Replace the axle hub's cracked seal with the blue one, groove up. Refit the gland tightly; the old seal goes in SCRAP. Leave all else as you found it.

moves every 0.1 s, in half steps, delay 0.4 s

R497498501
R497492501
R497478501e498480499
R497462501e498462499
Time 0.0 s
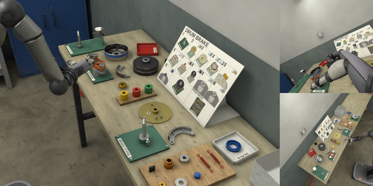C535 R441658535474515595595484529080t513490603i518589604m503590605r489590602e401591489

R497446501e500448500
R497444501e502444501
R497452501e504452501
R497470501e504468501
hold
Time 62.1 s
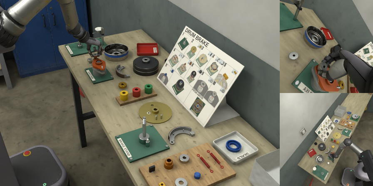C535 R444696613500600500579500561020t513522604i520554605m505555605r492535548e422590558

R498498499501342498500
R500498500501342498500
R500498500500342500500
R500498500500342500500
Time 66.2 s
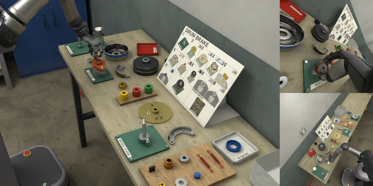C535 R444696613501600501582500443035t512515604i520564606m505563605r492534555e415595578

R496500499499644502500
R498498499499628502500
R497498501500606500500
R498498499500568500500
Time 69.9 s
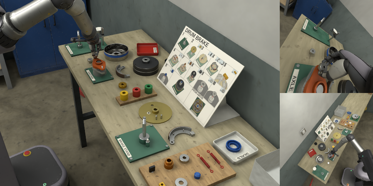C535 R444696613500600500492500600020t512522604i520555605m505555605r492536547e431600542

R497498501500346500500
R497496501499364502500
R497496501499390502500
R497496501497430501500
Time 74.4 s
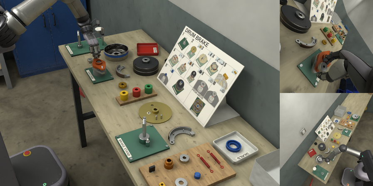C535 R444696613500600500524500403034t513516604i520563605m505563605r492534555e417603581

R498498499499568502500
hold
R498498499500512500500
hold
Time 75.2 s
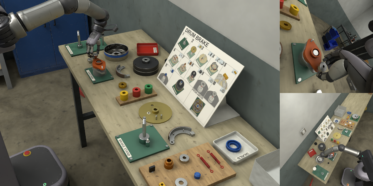C535 R443696613500600500448500415034t513516604i520563605m505563605r492534555e424615579

R498500499
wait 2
R501498498t500505500i500495500m500495500
R501498498500496500500
R501498498500494500500t500505500i500495500m500495500
R498500499500488500500t500504500i500495500m500495500
R497500501500480500500t500499500i499500500m500499500
R497498501500470500500t501506499i499498500m500497499r500500499
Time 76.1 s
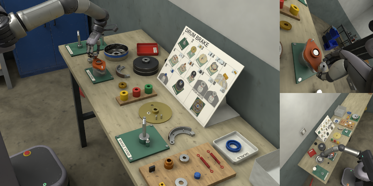C535 R444696613500600500448500415030t513518604i520560605m505560605r492534555e424615579

R497498501501448498500t501514496i499495498m500495497r500500497
R497498501501426498500t501518495i499492498m500493497
R498498499501396498500t501516495m500493497
R498498499500370500500t500516495i499491497m500491497r500500498
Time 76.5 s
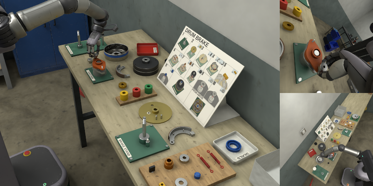C535 R444696613500600500454500411024t513520605i520557605m505557606r492534555e424615579

R499498497498352499500r500500498
R498498499498344499500r500500498e477426482
R500496500498344499500i499492498r500500498
R500496500498344499500
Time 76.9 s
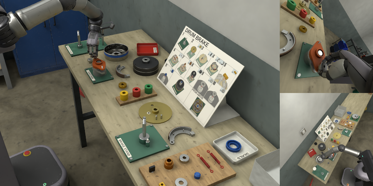C535 R444696613500600501495501400020t513523604i519556605m505556605r492534553e421609580

R500496500498344499500t500517495m500493498r500501498
R500498500500342500500
R498498499500342500500
R498498499500342500500r500501499
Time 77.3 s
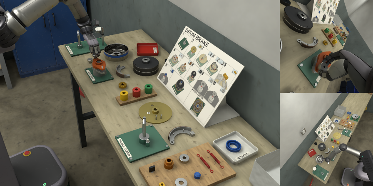C535 R444696613500600500572500431020t513522604i520555605m505555605r492534550e418598576

R498498499500342500500
R498498499500344500500
R498498499500344500500
R498498499500344500500
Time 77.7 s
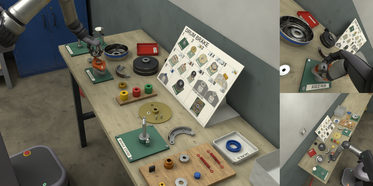C535 R444696613500600500599500511020t513522604i520555605m505555605r492535548e419590566

R500498500501342498500
R500498500501342498500e543568445
R501498498501342498500
R500498500501342498500
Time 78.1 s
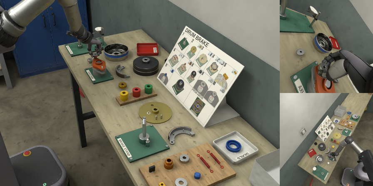C535 R444696613499600500555500583020t512522604i520555605m504555605r492536548e426592549

R500498500500342500500
R500498500500342500500
R500498500498344499500
R499498502500346500500
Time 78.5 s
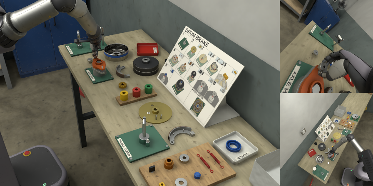C535 R444696613500600500471500596020t512522604i520555605m504555605r492536548e432603543

R499498502499364502500
R497498501499390502500
R497498501497430501500
hold
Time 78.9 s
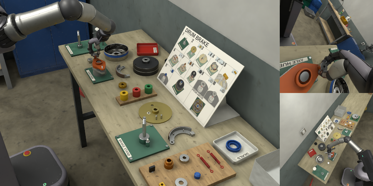C535 R444696613501600500408501539020t513523604i520556605m504556605r492536548e434613555

R497498501500486500500
hold
hold
hold
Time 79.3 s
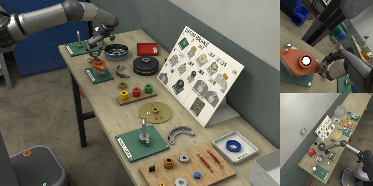C535 R444696613500600500402500482020t513523604i520556605m504556605r492536548e432618566

R497498501500508500500t500508498i500496499m500496498
R497498501500520500500t499500500i500499500m500499500
R497498501500542500500t500499500i500501500m500501500
R497498501501566498500t500498500i500503500m500503500
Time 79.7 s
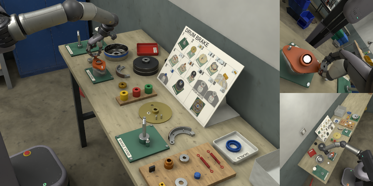C535 R444696613500600500402500478020t513523604i520556605m504556605r492536548e432618566

R497498501501596498500t500497500i499504500m500504500
R498498499500622500500t500495500i499506500m500505500r500499502
R498498499500638500500i500504500r500499504
R496498499501646503500m501502500r500499505
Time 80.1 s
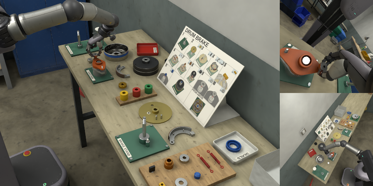C535 R444696613500600500400500503025t512520604i520559605m504558605r492536548e433617562

R496498501502648501500r500499505
R496496501502648501500
R497496501502648501500r500500502
R497496501502648501500
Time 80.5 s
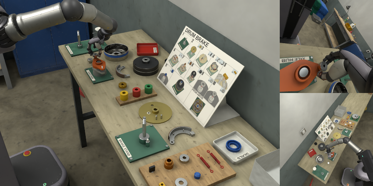C535 R444696613501600500422501562034t512516604i520563605m505563605r492534551e434610548

R500498500500648500500r500500501
R501498498500648500500e454438569
R503498499499648497500
R503500497499648497500e447462605
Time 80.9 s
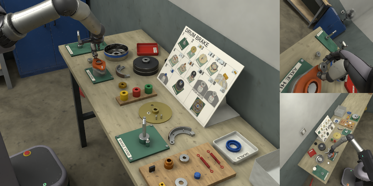C535 R443696613500600500492500600034t512516604i520563605m505563605r492534555e431599541

R501500496499648497500
R499500497499648497500
R498500499499646497500e452506602
R497500501500646500500
